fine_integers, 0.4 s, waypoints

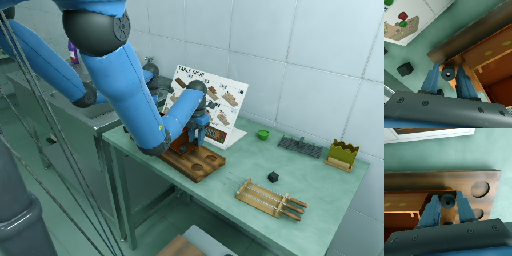R 535 -126 83, 0 -1 -100, -2 -100 1, 35. L 587 155 83, 0 1 -100, -80 -59 0, 35. Base. Camera -246 -651 704, 70 49 -51, 57 -82 0
53520,-12592,8341,31362,-257,-12,3539,58732,15520,8347,-27996,14118,125,3508,0,0,0

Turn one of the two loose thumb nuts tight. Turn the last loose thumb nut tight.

53502,-12591,8286,31365,-368,-5,1539,58717,15597,8317,-28022,14244,155,1508,64,-10,1
